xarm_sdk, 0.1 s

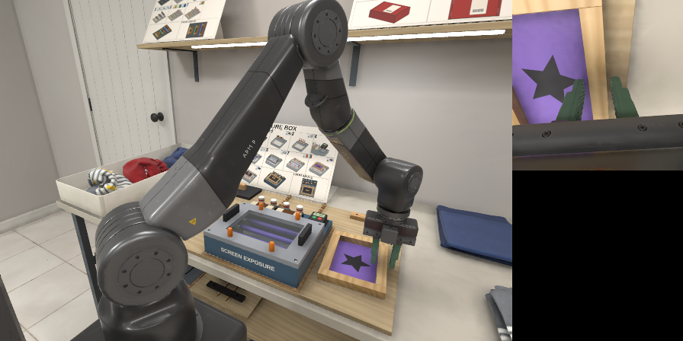R 493 -327 840, 0 0 -100, 7 -100 0, 32. Base. Camera -158 -326 1286, 82 46 -34, 49 -87 0
arm.set_servo_cartesian([492.5, -326.6, 840.3, -179.9, -0.1, 4.0])
arm.set_gripper_position(245)
base.move(0.0, 0.0, 0.0)

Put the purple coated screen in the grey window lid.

arm.set_servo_cartesian([492.4, -326.5, 829.9, -179.9, -0.1, 4.0])
